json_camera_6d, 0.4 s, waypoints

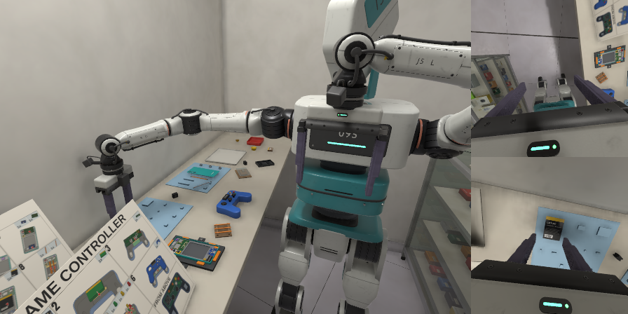R -400 201 911, 1 92 39, 28 -37 88, 70. L 208 54 551, 1 92 38, -91 -15 38, 128. Base. Camera 611, -1 -92 -38
{"right": {"position": [-0.400, 0.201, 0.911], "rotation": [-0.960, -0.099, 0.261, 0.279, -0.373, 0.885], "gripper": 0.070}, "left": {"position": [0.208, 0.054, 0.551], "rotation": [-0.409, 0.353, -0.842, -0.913, -0.147, 0.381], "gripper": 0.128}, "base": [0.000, 0.000, 0.000]}

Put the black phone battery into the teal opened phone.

{"right": {"position": [-0.413, 0.243, 0.945], "rotation": [-0.949, -0.110, 0.295, 0.314, -0.370, 0.874], "gripper": 0.070}, "left": {"position": [0.208, 0.054, 0.550], "rotation": [-0.408, 0.353, -0.842, -0.913, -0.147, 0.381], "gripper": 0.128}, "base": [0.000, 0.000, 0.000]}
